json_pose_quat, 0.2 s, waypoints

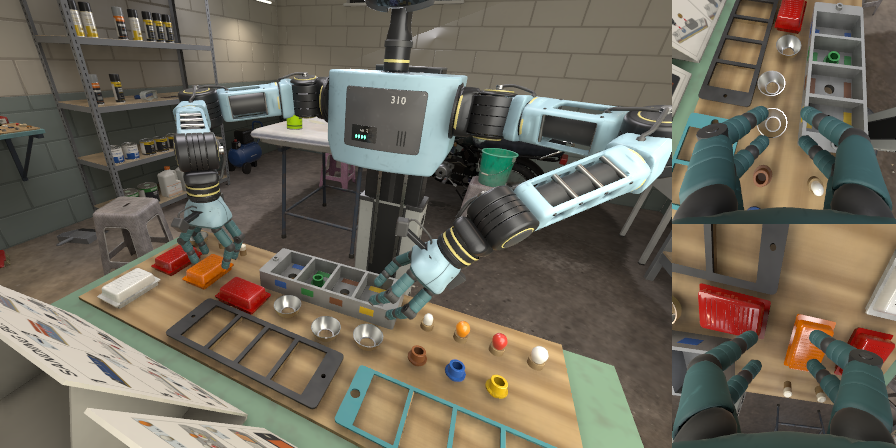R 480 -222 86, 0 0 -100, 23 -97 0, 53, tips 19 -35 131, 19 34 131, -19 34 131, -19 -34 131. L 456 145 108, 11 -61 -78, -98 -18 0, 33, tips 19 25 131, 19 -24 131, -19 -25 131, -19 25 131. Base. Camera 878 236 464, -81 -37 -47, -43 90 4
{"right": {"position": [0.480, -0.222, 0.086], "rotation": [0.000, 0.993, 0.115, 0.000], "gripper": 0.053, "thumb": [0.019, -0.035, 0.131], "index": [0.019, 0.034, 0.131], "middle": [-0.019, 0.034, 0.131], "ring": [-0.019, -0.034, 0.131]}, "left": {"position": [0.456, 0.145, 0.108], "rotation": [0.210, 0.725, -0.605, 0.253], "gripper": 0.033, "thumb": [0.019, 0.025, 0.131], "index": [0.019, -0.024, 0.131], "middle": [-0.019, -0.025, 0.131], "ring": [-0.019, 0.025, 0.131]}, "base": [0.000, 0.000, 0.000]}

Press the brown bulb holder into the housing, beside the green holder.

{"right": {"position": [0.481, -0.223, 0.086], "rotation": [0.001, 0.993, 0.115, 0.000], "gripper": 0.052, "thumb": [0.019, -0.034, 0.131]}, "left": {"position": [0.475, 0.198, 0.105], "rotation": [0.204, 0.731, -0.600, 0.253], "gripper": 0.032}, "base": [0.000, 0.001, 0.000]}
